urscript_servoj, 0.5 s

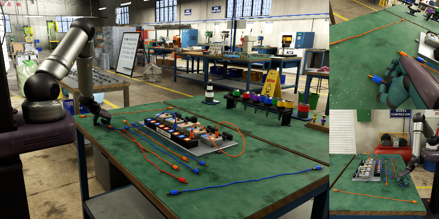R joints -41 54 12 110 36 -31 5, 406 400 4, -4 35 -94, 99 13 0, 9, tips 18 29 106, 18 64 108, 7 43 75, -10 40 66, -21 39 60. Torso joints 723. Base. Camera -91 -1014 510, 53 80 -27, 84 -55 0
servoj([-0.7096, 0.9461, 0.2078, 1.9114, 0.6285, -0.5349, 0.0841])
rq_move(230)
set_thumb([0.018, 0.029, 0.106])
set_index([0.018, 0.064, 0.108])
set_middle([0.007, 0.043, 0.075])
set_ring([-0.010, 0.040, 0.066])
set_little([-0.021, 0.039, 0.060])
set_torso([0.723])
set_base([0.000, 0.000, 0.0000])

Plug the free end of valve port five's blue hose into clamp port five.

servoj([-0.7114, 0.9718, 0.2047, 1.8933, 0.6207, -0.5347, 0.0799])
rq_move(231)
set_thumb([0.018, 0.030, 0.106])
set_ring([-0.010, 0.040, 0.067])
set_little([-0.021, 0.039, 0.059])
set_base([0.000, 0.000, -0.0001])
